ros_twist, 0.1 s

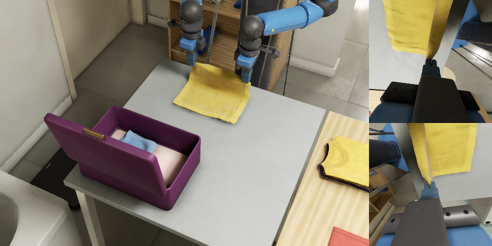R 283 -99 107, -4 0 -100, 100 6 -4, 4. L 269 112 107, -5 0 -100, -100 -6 5, 4. Base. Camera 1448 541 1225, -58 -34 -74, -50 87 0

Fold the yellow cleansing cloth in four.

right_twist: {linear: {x: 0.088, y: 0.013, z: -0.024}, angular: {x: 0.02, y: 0.24, z: -0.01}}
right_gripper: {position: 0.004}
left_twist: {linear: {x: 0.082, y: 0.014, z: -0.023}, angular: {x: -0.01, y: 0.19, z: 0.00}}
left_gripper: {position: 0.004}
cmd_vel: {linear: {x: 0.000, y: 0.000}, angular: {z: 0.00}}
